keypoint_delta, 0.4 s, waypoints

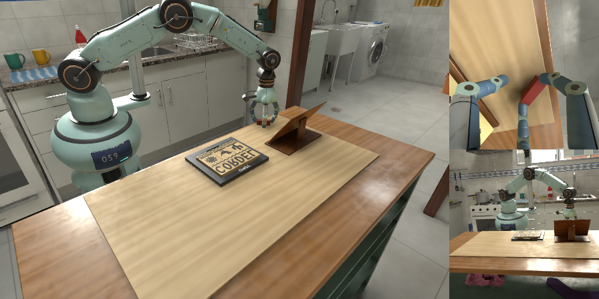R 155 462 963, 0 100 0, 10 0 99, 60, tips 0 -38 146, 34 17 146, -34 16 146. Base. Camera 496, -1 53 85, 100 2 0

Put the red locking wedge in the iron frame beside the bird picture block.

R486460488490500517509500483t500500500i492498498m508498498 B500500500
